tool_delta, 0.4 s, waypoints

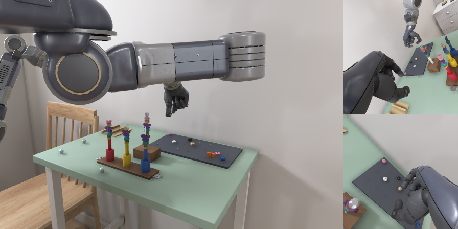R 7 240 877, 0 100 1, 31 -1 95, 15, tips 17 26 106, 17 68 108, 6 43 74, -10 40 66, -21 39 59. L -340 149 901, 44 90 4, -90 44 -8, 14, tips 15 -27 125, 15 -68 126, 6 -44 74, -10 -40 66, -22 -39 60. Base. Camera 391, 1 26 97, 100 -2 0

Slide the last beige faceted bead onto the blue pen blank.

R438591623499499530499t500500500i500500500m500500500r500500500l500500500 L500500500500500500499t500500500i500500500m500500500r500500500l500500500
